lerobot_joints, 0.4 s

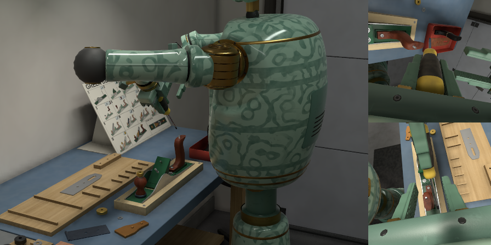R joints 80 57 -79 132 112 -59 -4, 377 -70 1164, 1 71 -70, 100 0 1, 41. L joints 99 40 -104 127 102 -44 95, 375 -1 1139, -3 -67 -74, 0 -75 67, 29. Torso joints 457. Base. Camera -453 1501 1616, 43 -85 -30, -89 -45 0
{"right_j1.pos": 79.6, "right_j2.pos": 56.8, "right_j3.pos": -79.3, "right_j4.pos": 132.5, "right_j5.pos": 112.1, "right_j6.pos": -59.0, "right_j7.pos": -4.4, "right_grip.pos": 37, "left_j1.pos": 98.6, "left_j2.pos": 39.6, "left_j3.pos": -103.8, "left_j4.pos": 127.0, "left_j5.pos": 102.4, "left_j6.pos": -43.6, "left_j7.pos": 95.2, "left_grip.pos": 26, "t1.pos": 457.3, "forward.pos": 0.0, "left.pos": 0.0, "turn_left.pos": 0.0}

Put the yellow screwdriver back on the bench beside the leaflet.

{"right_j1.pos": 75.7, "right_j2.pos": 50.0, "right_j3.pos": -82.4, "right_j4.pos": 130.2, "right_j5.pos": 101.3, "right_j6.pos": -55.9, "right_j7.pos": -0.2, "right_grip.pos": 37, "left_j1.pos": 98.6, "left_j2.pos": 39.6, "left_j3.pos": -103.8, "left_j4.pos": 127.1, "left_j5.pos": 102.3, "left_j6.pos": -43.6, "left_j7.pos": 95.3, "left_grip.pos": 17, "t1.pos": 457.2, "forward.pos": 0.0, "left.pos": 0.0, "turn_left.pos": 0.0}
